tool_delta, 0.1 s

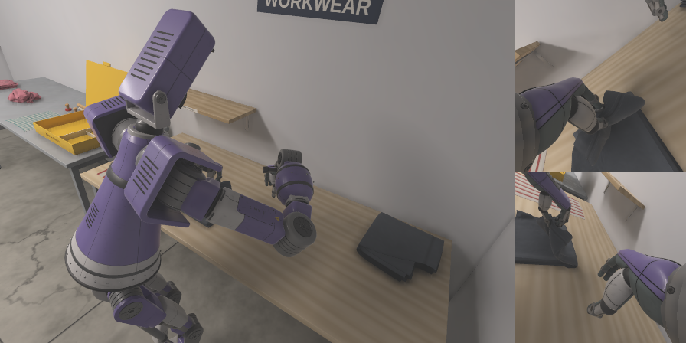R 102 638 894, 0 100 0, -24 0 97, 60, tips 15 9 124, 21 84 126, 4 84 125, -13 85 122. L -135 699 992, 4 100 4, -60 6 -80, 3, tips 16 -34 124, 24 -52 126, 7 -52 126, -13 -48 122. Base. Camera 1639, 4 53 85, 100 -7 0

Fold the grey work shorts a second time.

R500500500500500500501t500500500i500500500m500500500r500500500 L500509515497499500497t503468486i496518492m499511494r500500500 B500500500
